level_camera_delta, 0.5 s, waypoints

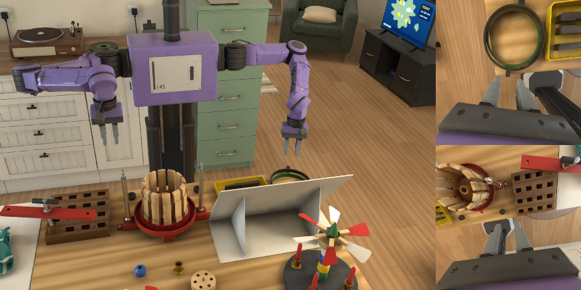R -323 724 1092, 1 100 -1, -97 0 -23, 26. L 323 910 1323, -1 100 -9, -100 0 5, 34. Base. Camera 1019, 2 56 83, 100 -3 0

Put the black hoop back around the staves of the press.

R368467465501500501500 L499541508498500500500 B500500500
